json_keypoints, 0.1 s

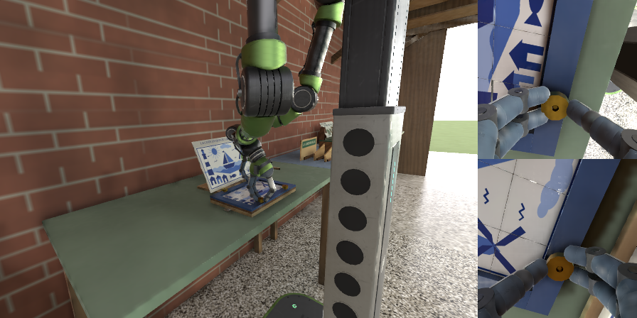R 400 -139 48, 0 0 -100, 90 44 0, 16, tips 0 -17 144, 12 15 145, -12 17 146. L 208 40 48, 1 -1 -100, -99 -10 -1, 15, tips 0 16 144, 12 -16 146, -12 -15 146. Base. Camera -235 656 358, 65 -73 -21, -75 -66 -3
{"right": {"points": [400.3, -138.2, 168.0, 384.3, -146.5, 48.1, 416.5, -130.9, 48.0], "thumb": [0.0, -16.6, 144.4], "index": [11.5, 15.0, 145.3], "middle": [-11.5, 17.4, 146.4]}, "left": {"points": [207.1, 40.9, 168.2, 191.0, 38.6, 48.0, 225.4, 42.1, 48.3], "thumb": [0.0, 16.3, 143.9], "index": [11.5, -15.6, 145.6], "middle": [-11.5, -15.1, 145.6]}, "base": [0.0, 0.0, 0.000]}

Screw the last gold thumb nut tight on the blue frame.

{"right": {"points": [403.1, -139.2, 169.5, 391.6, -137.4, 49.6, 412.5, -140.4, 49.4], "thumb": [0.0, 5.4, 134.4], "index": [11.5, 2.1, 140.1], "middle": [-11.5, -2.1, 138.5]}, "left": {"points": [208.7, 41.0, 168.8, 200.2, 45.2, 48.8, 218.0, 36.1, 48.9], "thumb": [0.0, -6.3, 133.0], "index": [11.5, 1.3, 138.7], "middle": [-11.5, 2.9, 138.2]}, "base": [0.3, -0.2, 0.000]}
